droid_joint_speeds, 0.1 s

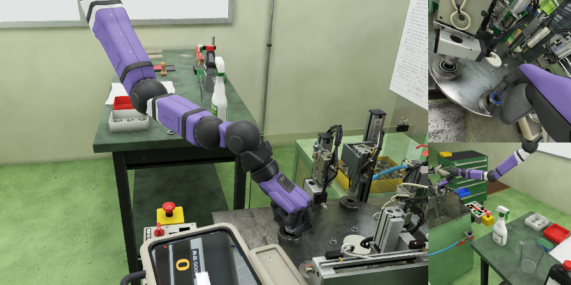R joints -33 38 57 -20 -55 3, 541 449 129, 3 3 -100, 63 78 5, 23, tips 16 29 122, 24 68 123, 6 67 122, -8 29 65, -17 31 57. Torso joints 400. Base. Camera 1146 183 668, -88 13 -46, 14 99 1

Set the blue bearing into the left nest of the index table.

[0.00, 0.01, -0.06, 0.03, 0.05, -0.03, 0.91, 0.000, 0.000, 0.000, 0.000, 0.000, 0.000, 0.000, 0.000, 0.000, 0.000, 0.000, 0.000, 0.000, 0.000, 0.000, 0.000, 0.000, 0.000, 0.00]
